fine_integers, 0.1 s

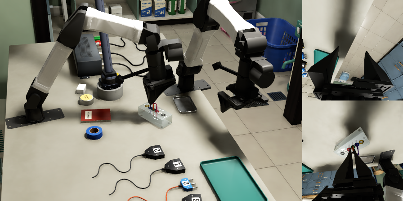R 216 78 77, -2 19 -98, -100 5 3, 8. L 398 293 112, 0 -2 -100, -6 100 -2, 75. Camera 1411 -442 889, -78 34 -53, 39 92 2
21576,7839,7676,-20704,21866,2305,829,39782,29286,11172,-1018,31378,-366,7500

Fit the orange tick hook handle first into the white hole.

21582,7856,7676,-20700,21860,2309,182,39783,29281,11172,-1016,31378,-366,7500
